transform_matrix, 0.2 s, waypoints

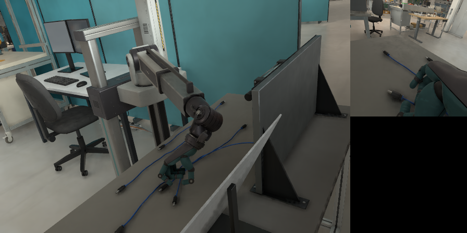R 674 -433 36, 30 -36 -88, -78 -62 -1, 11, tips 18 26 104, 18 70 105, 7 36 87, -9 32 78, -18 32 70. Base. Camera 1226 -866 592, -69 59 -42, 69 71 -15
matrix: 0.548 -0.782 0.295 0.674 -0.694 -0.623 -0.362 -0.433 0.467 -0.006 -0.884 0.036; gripper: 0.011; thumb: 0.018 0.026 0.104; index: 0.018 0.070 0.105; middle: 0.007 0.036 0.087; ring: -0.009 0.032 0.078; little: -0.018 0.032 0.070
base: 0.000 0.000 0.000

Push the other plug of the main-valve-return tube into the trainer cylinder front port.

matrix: 0.536 -0.793 0.289 0.675 -0.703 -0.609 -0.367 -0.437 0.467 -0.007 -0.884 0.033; thumb: 0.017 0.026 0.104; index: 0.018 0.069 0.105; middle: 0.007 0.036 0.086; ring: -0.009 0.031 0.077
